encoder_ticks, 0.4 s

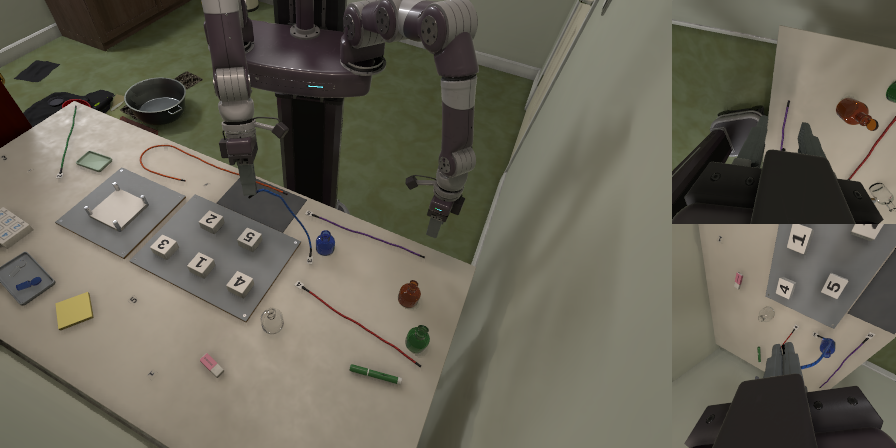R joints -21 32 12 100 1 12 98, 527 -9 281, 38 15 -91, -90 -18 -41, 5. L joints 35 61 -1 97 0 20 35, 426 447 124, 5 3 -100, 94 -33 3, 44. Torso joints 842. Base. Camera 1115 245 956, -61 -6 -79, -15 99 5
1810,2408,2180,3189,2063,2185,3158,5,2449,2740,2034,3151,2053,2277,2448,44,842,0,0,2048

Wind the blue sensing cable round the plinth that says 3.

1939,2367,2169,3191,2037,2209,3366,0,2449,2741,2034,3150,2053,2277,2448,44,842,0,0,2048
